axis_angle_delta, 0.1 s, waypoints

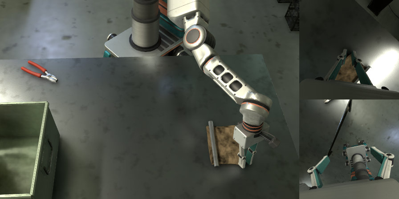R 415 57 278, 0 0 -100, 0 -100 0, 144. L 408 941 26, 9 23 -97, 97 -25 3, 19. Camera 1023 1064 1083, -42 -42 -81, -73 68 2

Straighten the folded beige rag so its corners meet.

right position: 0.0 0.0 0.0
left position: 0.1 0.0 -0.6; rotation: 0.14 0.99 0.01 1.0
